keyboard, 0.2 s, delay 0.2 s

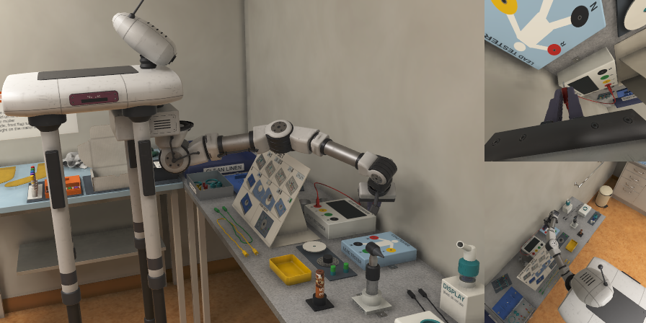R 408 691 1701, 4 77 64, -100 -1 8, 11. Base. Camera 836, -1 29 96, 100 3 0

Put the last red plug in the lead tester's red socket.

> d1 f14 s2 i1 x11
